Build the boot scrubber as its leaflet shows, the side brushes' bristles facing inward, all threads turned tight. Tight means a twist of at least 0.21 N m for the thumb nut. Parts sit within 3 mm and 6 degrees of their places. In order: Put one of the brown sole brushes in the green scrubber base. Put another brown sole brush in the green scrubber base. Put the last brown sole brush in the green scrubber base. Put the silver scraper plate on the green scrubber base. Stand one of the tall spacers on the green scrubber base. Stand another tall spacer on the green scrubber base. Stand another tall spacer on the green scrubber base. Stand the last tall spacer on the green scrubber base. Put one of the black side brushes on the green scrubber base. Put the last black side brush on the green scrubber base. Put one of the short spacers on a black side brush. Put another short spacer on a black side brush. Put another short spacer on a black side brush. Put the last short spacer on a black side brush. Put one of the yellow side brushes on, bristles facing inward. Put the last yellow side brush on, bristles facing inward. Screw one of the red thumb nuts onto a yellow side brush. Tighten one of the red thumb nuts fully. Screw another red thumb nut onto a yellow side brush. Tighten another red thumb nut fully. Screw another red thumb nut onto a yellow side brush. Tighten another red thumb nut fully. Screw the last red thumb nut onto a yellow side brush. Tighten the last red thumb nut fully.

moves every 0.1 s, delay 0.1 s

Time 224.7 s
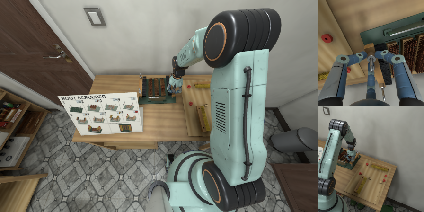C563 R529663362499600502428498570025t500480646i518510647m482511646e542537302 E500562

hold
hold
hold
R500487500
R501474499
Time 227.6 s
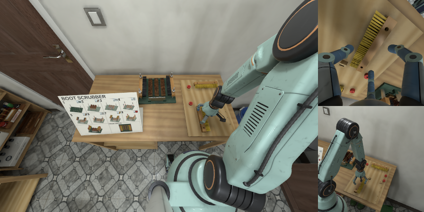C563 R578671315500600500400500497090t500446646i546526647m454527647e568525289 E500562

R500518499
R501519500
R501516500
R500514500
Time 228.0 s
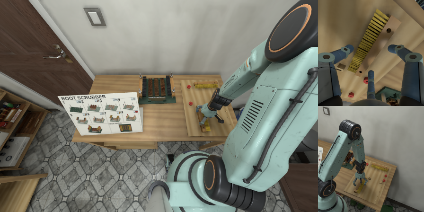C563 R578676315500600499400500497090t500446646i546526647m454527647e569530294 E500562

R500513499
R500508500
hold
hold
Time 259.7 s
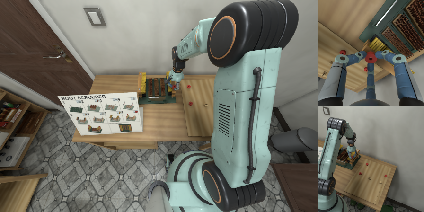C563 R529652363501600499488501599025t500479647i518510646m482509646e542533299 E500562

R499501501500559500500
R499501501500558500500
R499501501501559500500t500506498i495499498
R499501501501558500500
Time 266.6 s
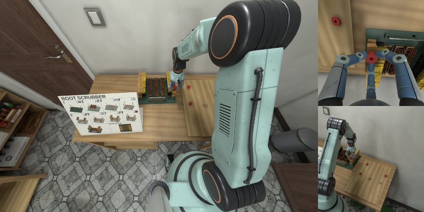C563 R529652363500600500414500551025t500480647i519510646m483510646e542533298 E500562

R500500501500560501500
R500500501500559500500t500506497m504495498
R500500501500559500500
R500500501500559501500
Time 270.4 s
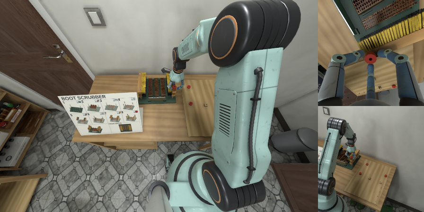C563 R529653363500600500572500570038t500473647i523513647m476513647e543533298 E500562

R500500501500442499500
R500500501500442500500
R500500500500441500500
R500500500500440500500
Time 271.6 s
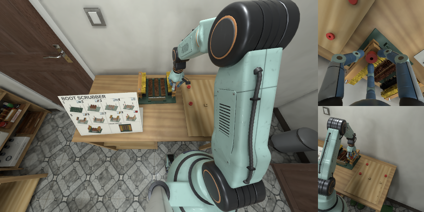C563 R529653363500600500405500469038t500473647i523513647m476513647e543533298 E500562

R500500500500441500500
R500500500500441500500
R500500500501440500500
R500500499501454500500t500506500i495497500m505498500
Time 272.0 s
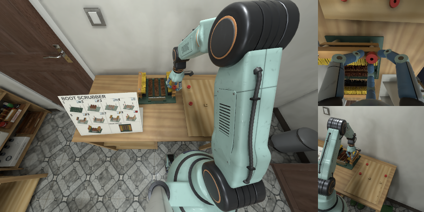C563 R529653363499600500465499406038t500473647i523513647m476513647e543533298 E500562

R500500499500478500500
Rt500506500i495497500m505498500
Rt500506500i495497500m505497500
Rt500504500i499499500m503499500
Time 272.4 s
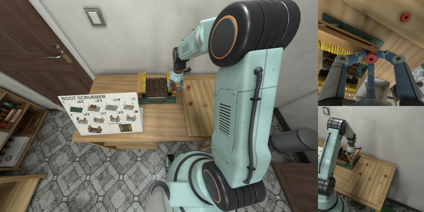C563 R529653363499600500495500400028t500479647i519511647m481511647e543533298 E500562

Rt500504498i494497497m505497497
R500500500t500506496i491495495m508495495
Rt500504498i493496497m505497497
R500500500500513500500t500504498i494496497
R500499500500537500500
R500499500500553500500
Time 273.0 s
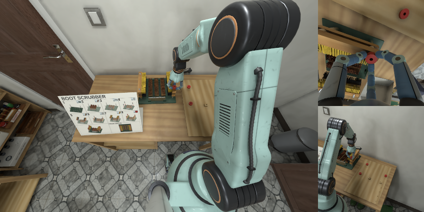C563 R529653363499600500480500402026t500480647i518510647m482511646e543533298 E500562

R500500501500559500500
R500500501500559500500i492498497m505495497
R500499500500559500500t500505498i491497496m506494497
R500499500500559500500
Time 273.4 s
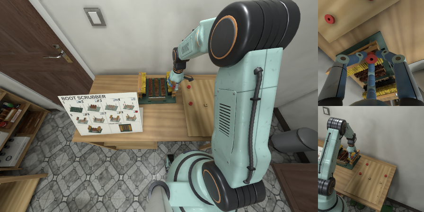C563 R529653363500600500411500454025t500480646i519510647m482511646e543533298 E500562

R500500501500559501500
R500500501500559501500
R500499501500560500500i491498497
R500499501500560500500
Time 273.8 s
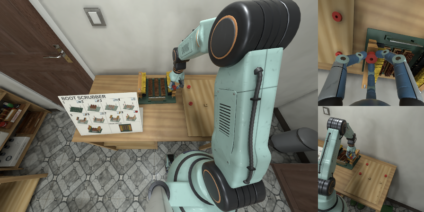C563 R529653363500600500409500540025t500480646i519510647m483511646e543533298 E500562

R500500501500560501500
R500500501500559501500
R500499501500559500500
R500499501500559500500
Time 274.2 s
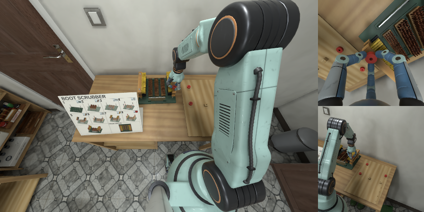C563 R529653363500600500475500597025t500480647i519510647m483510646e542533298 E500562

R500500501500560501500
R501500501500560501500
R501499501500559500500
R500500501500558500500
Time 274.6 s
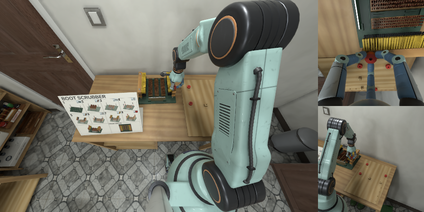C563 R529653363500600499561501579025t500479647i518510647m482510646e543533299 E500562

R500500501500558500500
R501500501500560500500
R500500500500560500500
R500500500500559500500
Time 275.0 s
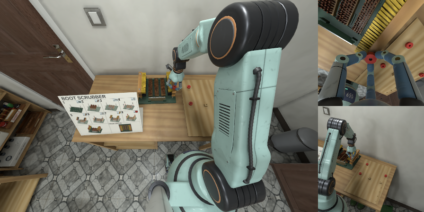C563 R529653363500600499600500502025t500479647i517510646m481510646e543533299 E500562

R500500501500558500500
R500500501500558500500
R500500500500558500500
R500500500500545500500
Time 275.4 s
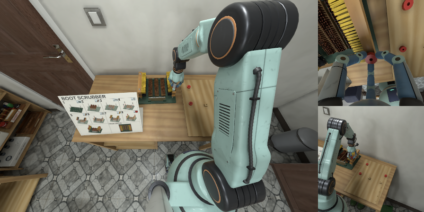C563 R529653363500600500565500424025t500480647i517511647m481511647e543533299 E500562

R500500500500523500500
Ri495496497m506495497
Rt500504498i496497498m505496498
hold
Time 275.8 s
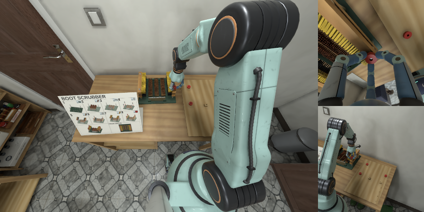C563 R529653363500600500538500407025t500480646i518511647m481511646e543533299 E500562

Rt500502499i497499499m502498499
Rt500500501i499500500m500499500
Rt500498500i502501500m498501500
Rt500496500i503502500m496502500
Rt500494500i505503500m495503500
Rt500495500i504502500m497502500
hold
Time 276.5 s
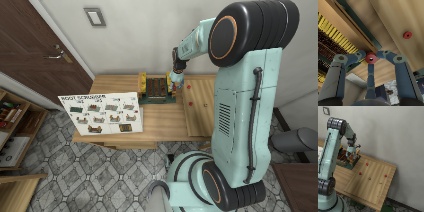C563 R529653363500600500538500408034t500476647i521513647m478513647e543533298 E500562

Ri501500500
R500500500500487500500
R500500500500463500500
R500500500500447500500
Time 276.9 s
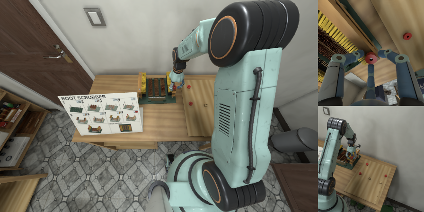C563 R529653363500600500546500411038t500473647i523514647m476514647e543533299 E500562

R500500500500442500500
R500499500500440500500
R500499500501441500500
R500500500501442500500
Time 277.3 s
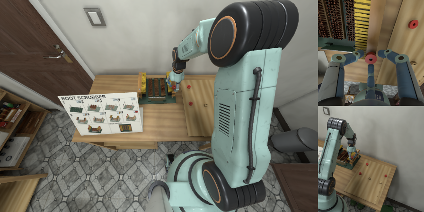C563 R529653363500600499597500476038t500473647i523514647m476514647e543533299 E500562

R500500500500441500500
R500500500500441499500
R501500500500442499500
R500500500500442500500
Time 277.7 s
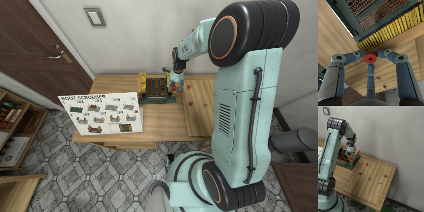C563 R529653363500600500579500561038t500473647i523514647m476514647e542533298 E500562

R500500500500442500500
R500500500500442500500
R500500500500442500500
R500500501500442500500
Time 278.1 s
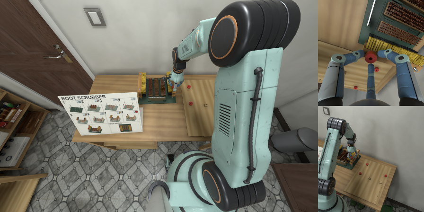C563 R529653363500600500502500600038t500473647i523514647m476514647e543533298 E500562

R500500501500440499500
R500501500500440499500
R500500499500442500500
R500500500500441500500
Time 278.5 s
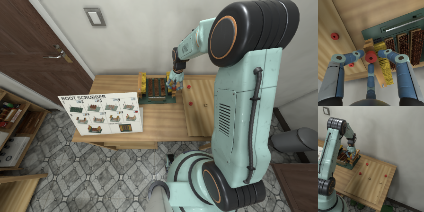C563 R529653363500600500423500564038t500473647i523514647m476514647e542533298 E500562

R500500500500441500500
R500500500500440499500
R500500500501441499500
R500500500500442500500
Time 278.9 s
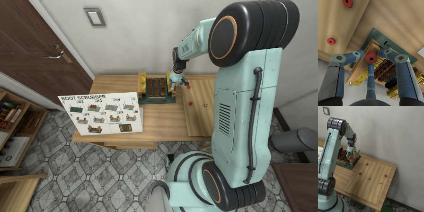C563 R529653363500600500402500479038t500473647i523514647m476514647e543533298 E500562

R500500500500442500500
R500500500500440500500
R500500500500440500500
R500500500500455500500t500505500i495497500m505497500
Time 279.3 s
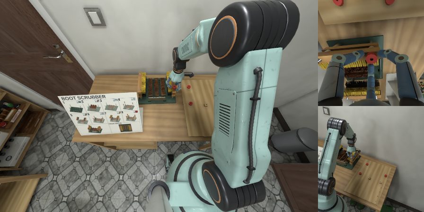C563 R529653363500600500455499411038t500473647i523514647m476514647e543533298 E500562

R500500500500479500500
Rt500505500i495497500m505497500
Rt500505500i495497500m505497500
Rt500505500i499499500m501500500
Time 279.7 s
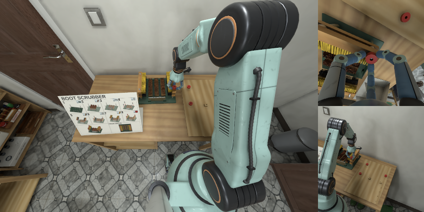C563 R529653363500600499495499400029t500478647i519511647m480511647e543533299 E500562

Rt500503500
Rt500503498i493496497m506497497
Rt500505497i490494495m510494495
R500500500500513500500t500503498i492496497m507496497
R500500500500537500500
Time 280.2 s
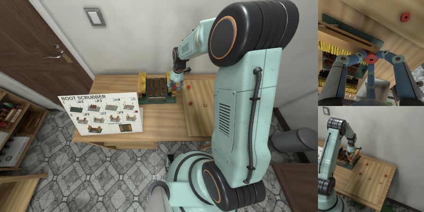C563 R529653363500600499495499400026t500480646i518511647m481511647e543533299 E500562

R500500500500554500500
R500500500500559500500
R500500500500559500500t500504498i491497496m506495497
R500500501500558500500t500505498i490497496m507495497
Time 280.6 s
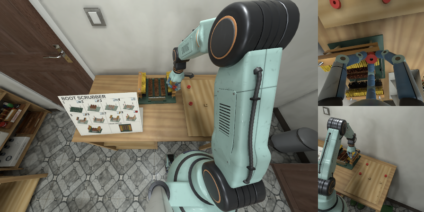C563 R529653363500600500431499428026t500480646i519510647m482511647e543533298 E500562

R500500501500559500500m507494497
R500500501500559500500
R500500501500559501500
R500500501500560501500
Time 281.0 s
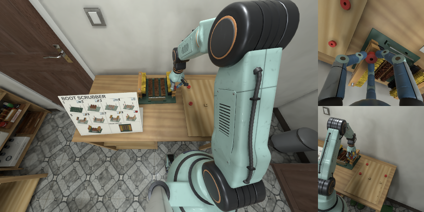C563 R529653363500600500400500508025t500480646i519510647m482511647e543533299 E500562

R500500501500560500500
R500500501500559500500
R500500501500559500500
R500500501500559500500
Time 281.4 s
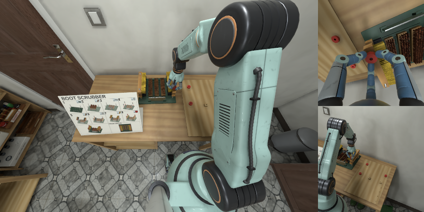C563 R529653363500600500445500583025t500480646i519510647m482510646e543533299 E500562

R500500501500560501500
R500500501500559501500
R500500501500558500500i490499497
R500500501500559500500
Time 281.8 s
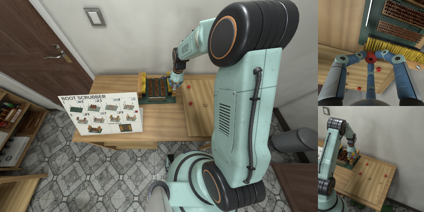C563 R529653363500600500531501595025t500479647i518509647m482510647e543533299 E500562

R501500501500559500500
R501500501500559500500
R500500501500559500500
R500500500500558500500i493497497
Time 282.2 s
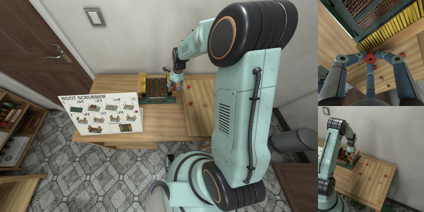C563 R529653363500600499594500535025t500479647i517510647m481509647e543533299 E500562

R500500500500558500500
R500500500500560500500
R500500500500559500500
R500500501500560500500
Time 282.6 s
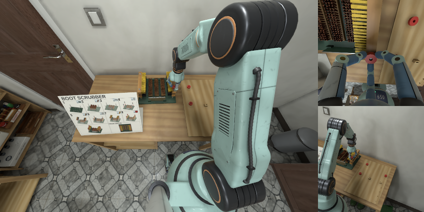C563 R529653363500600499586500449025t500480647i517511647m481510647e542533299 E500562

R500500501500546500500
R500500500500522500500
hold
hold
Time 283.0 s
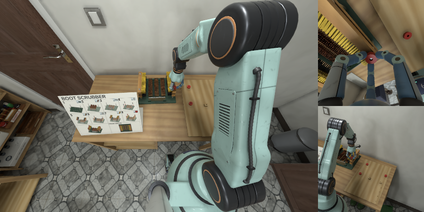C563 R529653363500600499538500407025t500480646i517511647m481510647e543533299 E500562

Rt500504498i494497497m506496497
Rt500501499i498499499m502499499
Rt500499500i501501500m499501500
Rt500497500i503502500m497502500
Rt500495500i504502500m496502500
Rt500495500i505503500m496502500
